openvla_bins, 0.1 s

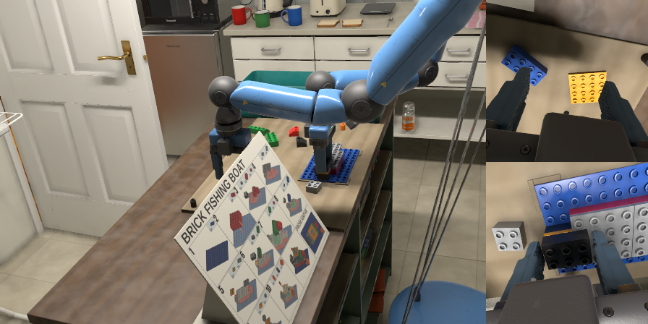R 221 1 1532, 11 88 47, 36 -47 80, 56. L -19 32 1424, 11 88 46, -93 -8 37, 78. Base. Camera 1657, -11 -88 -46

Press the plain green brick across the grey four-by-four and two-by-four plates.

127 123 125 128 128 128 167 128 128 128 128 128 128 211 128 128 128
